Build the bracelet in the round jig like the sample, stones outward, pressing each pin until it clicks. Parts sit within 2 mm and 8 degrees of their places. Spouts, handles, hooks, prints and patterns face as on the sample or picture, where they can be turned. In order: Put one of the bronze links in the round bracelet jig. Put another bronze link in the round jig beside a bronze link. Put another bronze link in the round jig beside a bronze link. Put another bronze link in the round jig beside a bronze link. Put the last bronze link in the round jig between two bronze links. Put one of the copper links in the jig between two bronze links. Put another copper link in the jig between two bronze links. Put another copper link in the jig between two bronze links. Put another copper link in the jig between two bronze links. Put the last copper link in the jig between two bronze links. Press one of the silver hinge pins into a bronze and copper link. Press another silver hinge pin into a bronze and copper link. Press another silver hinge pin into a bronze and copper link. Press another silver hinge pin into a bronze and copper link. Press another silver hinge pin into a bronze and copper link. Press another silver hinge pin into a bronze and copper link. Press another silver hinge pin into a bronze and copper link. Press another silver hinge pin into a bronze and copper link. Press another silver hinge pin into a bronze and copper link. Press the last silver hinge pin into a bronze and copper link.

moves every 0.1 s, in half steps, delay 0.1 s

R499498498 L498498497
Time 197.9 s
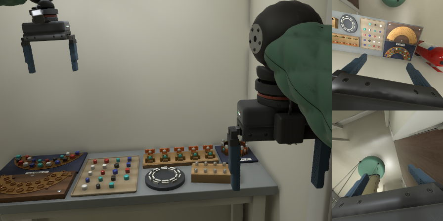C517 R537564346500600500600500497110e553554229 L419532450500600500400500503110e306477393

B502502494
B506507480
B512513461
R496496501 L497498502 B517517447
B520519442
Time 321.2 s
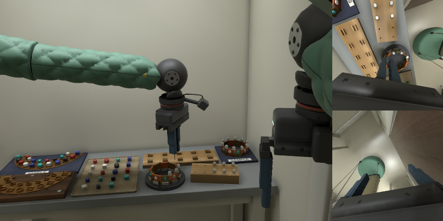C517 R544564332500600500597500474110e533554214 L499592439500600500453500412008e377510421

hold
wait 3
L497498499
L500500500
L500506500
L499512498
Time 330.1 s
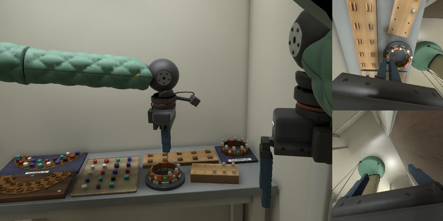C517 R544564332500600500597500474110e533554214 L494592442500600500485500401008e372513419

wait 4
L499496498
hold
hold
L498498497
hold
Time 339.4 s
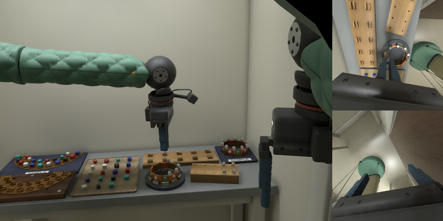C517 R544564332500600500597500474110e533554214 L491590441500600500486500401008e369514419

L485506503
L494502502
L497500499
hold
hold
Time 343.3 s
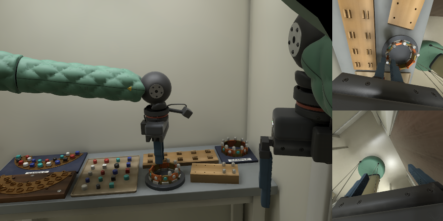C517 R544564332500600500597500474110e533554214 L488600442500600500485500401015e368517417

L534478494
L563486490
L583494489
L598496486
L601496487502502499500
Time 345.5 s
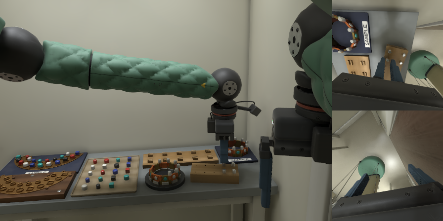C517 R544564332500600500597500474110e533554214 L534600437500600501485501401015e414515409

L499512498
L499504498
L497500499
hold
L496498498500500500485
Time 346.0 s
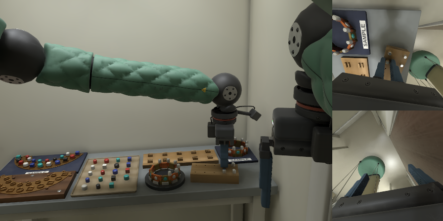C517 R544564332500600500597500474110e533554214 L534603437500600501485501401015e414516408

hold
hold
hold
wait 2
L497488499
L497476499
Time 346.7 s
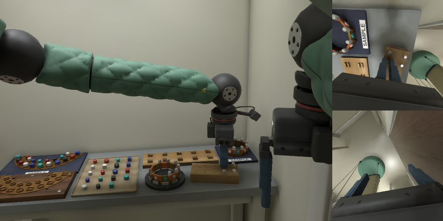C517 R544564332500600500597500474110e533554214 L534603437500600501485501401008e414516408

L494458499
L489444498
L468444499499498498500
L443454501499496498500
L415472501498494501500e423508521
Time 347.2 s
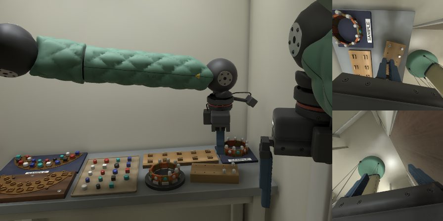C517 R544564332500600500597500474110e533554214 L530593437500600501486501401008e409513412

L400486501498492501500
L393496501500492500500
L391496502500492500500
L393498501498492501500
L396498501498490501500
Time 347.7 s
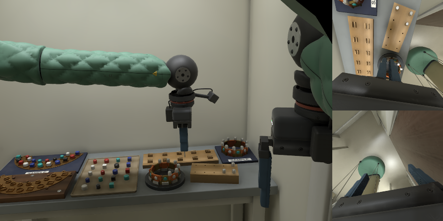C517 R544564332500600500597500474110e533554214 L504590438501600501492501400008e382515418

L407500501500492500500
L425500499500494500500
L447504499
L467508500498498501500
L483508499
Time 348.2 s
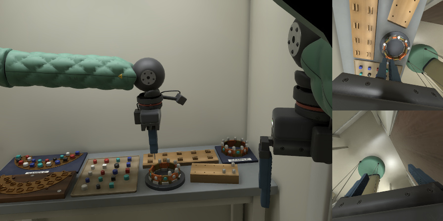C517 R544564331500600500597500474110e533554214 L484591438501600500498500400008e362515418

L493504500
hold
hold
hold
hold
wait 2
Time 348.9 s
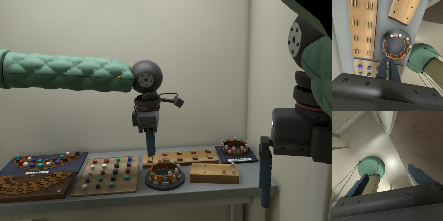C517 R544564332500600500597500474110e533554214 L483592438500600500498500400008e360516418

L497498499
L497502499
L497506499
L497512499
L497516499
L499520498
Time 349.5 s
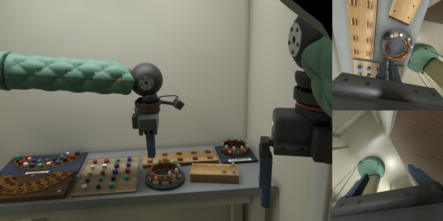C517 R544564332500600500597500474110e533554214 L483595438500600500498500400008e360516418

L499520498
L497522499
L496520498
L496520498
L497518499
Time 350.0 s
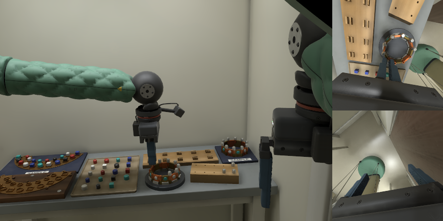C517 R544564331500600500597500474110e533554214 L483600438500600500498500400008e361518416

L497518499
hold
L496510498
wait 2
L496508498
L496504498
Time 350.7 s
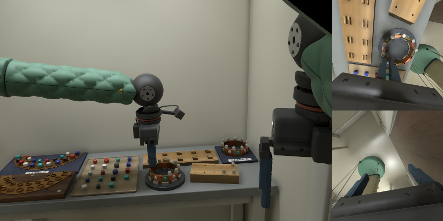C517 R544564332500600500597500474110e533554214 L483601438500600500498500400008e362519416

L496502498
L496500498500500500510
L496498498500500500507
hold
hold
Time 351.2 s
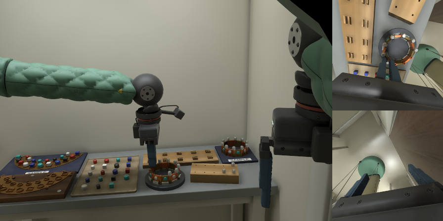C517 R544564332500600500597500474110e533554214 L483601438500600500498500400015e361519416

hold
hold
L499488498
L503478498
L520474494e524500501
L540478488502502499500e545502499
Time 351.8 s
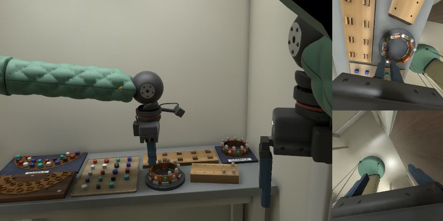C517 R544564332500600500597500474110e533554214 L485598438500600500498500400015e363518416

L569486481500506500500e574504497
L588492478500508500500
L606496472500508500500
L603498476503508501500
L605496474502508499500
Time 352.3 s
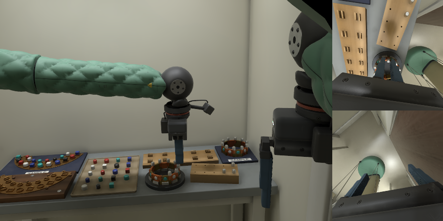C517 R544564332500600500597500474110e533554214 L505597433500600500493500400015e380519415

L602494474502508499500
L588496478500508500500
L575498480500506500500
L549506487502504499500
L531510489
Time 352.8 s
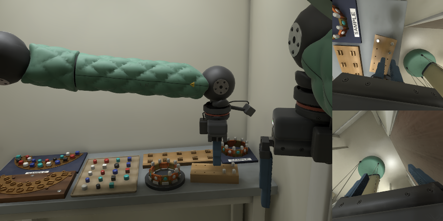C517 R544564332500600500597500474110e533554214 L529597428499600500486500401015e405517411

L509510496
L503504498
hold
hold
hold
hold
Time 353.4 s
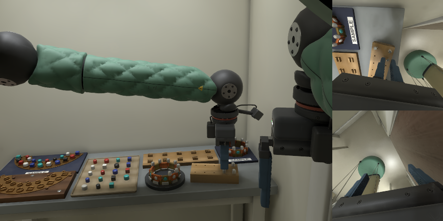C517 R544564332500600500597500474110e533554214 L532599428500600501486501401015e410517409

hold
L496502498
L496506498
L497512499
L499514498
L497512499
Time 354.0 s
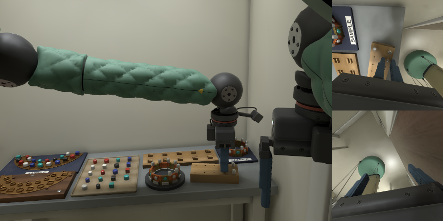C517 R544564332500600500597500474110e533554214 L532602427500600501485501401015e410518409

L497506499
hold
hold
L496496498499500498485
hold
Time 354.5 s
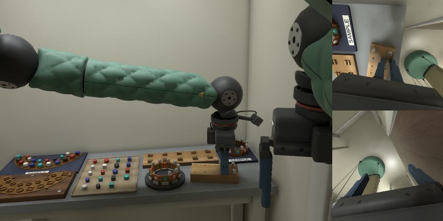C517 R544564332500600500597500474110e533554214 L532604427500600501486501401015e411518408

hold
hold
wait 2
L497488499
L497478499
L496458501e505492504
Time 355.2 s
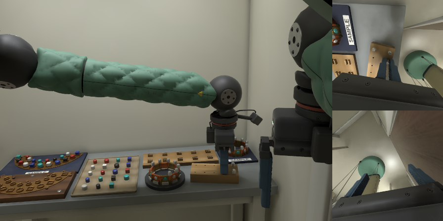C517 R544564332500600500597500474110e533554214 L532602427501600500486500401008e410519408

L488444500500496500500e495490510
L467444500500488500500e472492516
L442456502500476500500
L416472507500466500500
L400486508498458501500
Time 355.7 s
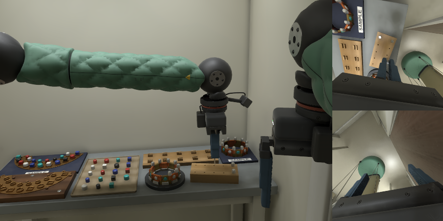C517 R544564332500600500597500474110e533554214 L524591428501600501498501400008e401517412

L390496510498454501500
L391498509500454500500
L391498509500454500500
L396498508498454501500e409524488
L407498508498460501500
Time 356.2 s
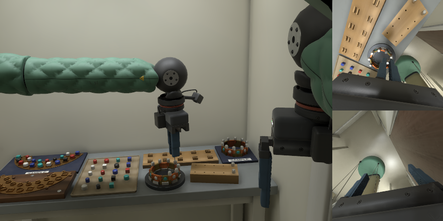C517 R544564332500600500597500474110e533554214 L497590431501600500538500407008e374521414

L422502505501468502500
L447504503501478502500
L466508503500486500500
L484506501500492500500
L493504500
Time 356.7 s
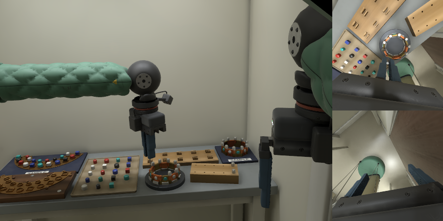C517 R544564332500600500597500474110e533554214 L482592432500600500558500418008e358525411

hold
hold
hold
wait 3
L498500501
L498506501
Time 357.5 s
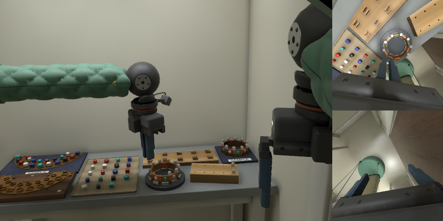C517 R544564332500600500597500474110e533554214 L481592432500600500558500419008e357525410

L499512498
L499518498
L497520499
L497522499
L496520498
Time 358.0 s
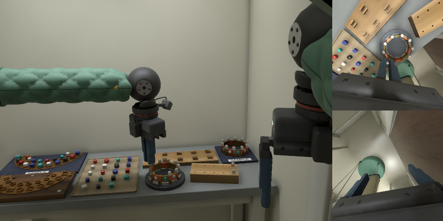C517 R544564332500600500597500474110e533554214 L482597433500600500558500419008e358527409

L498520497
L497518499
L497516499
L497512499
L497510499
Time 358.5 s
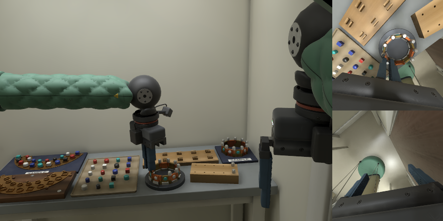C517 R544564331500600500597500474110e533554214 L482601432500600500558500419008e359528408

hold
hold
L496506498
L496504498
L496500498
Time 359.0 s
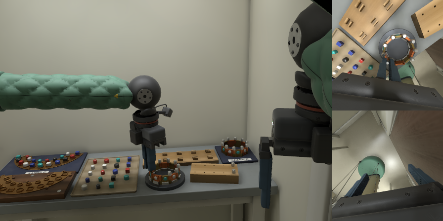C517 R544564332500600500597500474110e533554214 L482601432500600500558500419008e359528408

L496498498500500500510
L496498498500500500507
hold
hold
L499496498
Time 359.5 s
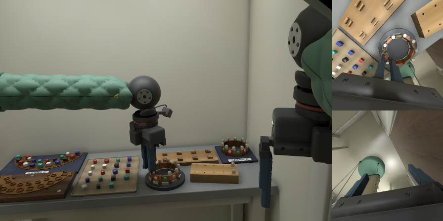C517 R544564332500600500597500474110e533554214 L481601432500600500558500419015e359528408

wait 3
L497488499
L502480499500496500500
L514474500500482500500
L532478501500462500500
L554484503500434500500
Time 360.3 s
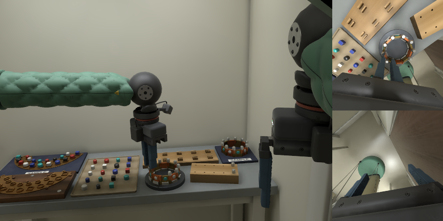C517 R544564332500600500597500474110e533554214 L483598432500600500562500422015e360528409

L575492501502412499500
L585498502502402499500
L588498503500396500500
L587496505500396500500e610534452
L586496504502396499500
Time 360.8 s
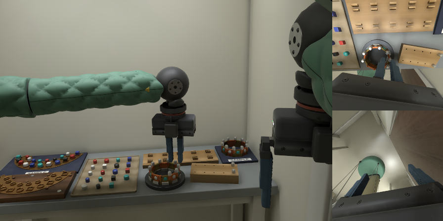C517 R544564332500600500597500474110e533554214 L504597434500600499600500496015e385537399

L588496503502394499500
L589496504502394499500
L588498503502396499500e612488467
L585498502503400501500e600460497
L572496504503412501500e584446515
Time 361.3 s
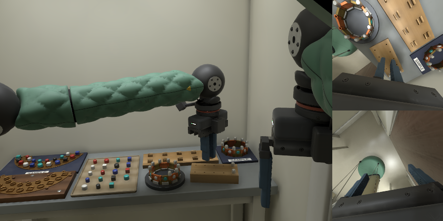C517 R544564332500600500597500474110e533554214 L525597435500600499568500573015e407540390

L558498505502426499500e573450512
L537506502501450497500
L522508500500470500500
L509508499500484500500
L505502497
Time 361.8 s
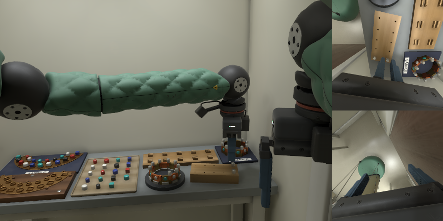C517 R544564332500600500597500474110e533554214 L539599436500600500518500598015e421531391

hold
hold
hold
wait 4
L494496499
hold
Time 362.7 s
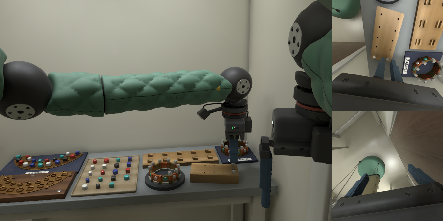C517 R544564332500600500597500474110e533554214 L540599436500600500515500599015e422531390

hold
hold
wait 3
L499500498
L497506499
L497512499
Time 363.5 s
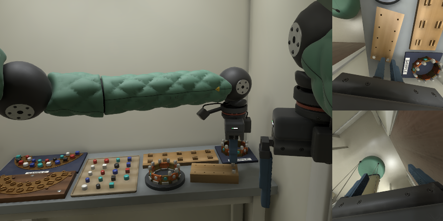C517 R544564332500600500597500474110e533554214 L540600436500600500515500599015e423531390

L497516499
L498512497
L496506498
hold
hold
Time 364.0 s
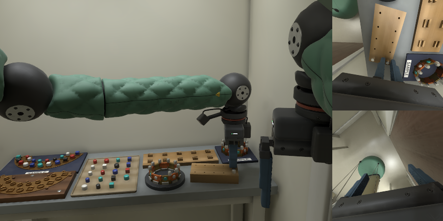C517 R544564332500600500597500474110e533554214 L540603436500600500515500599015e423532389

L499496498500500500485
hold
hold
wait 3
L496486498
L496474498
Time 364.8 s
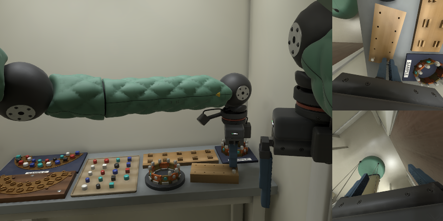C517 R544564332500600500597500474110e533554214 L540603436500600500515500599008e423532389

L493456497
L483442496500502500500
L460442493500508500500
L433456489500512500500
L404476484500516500500
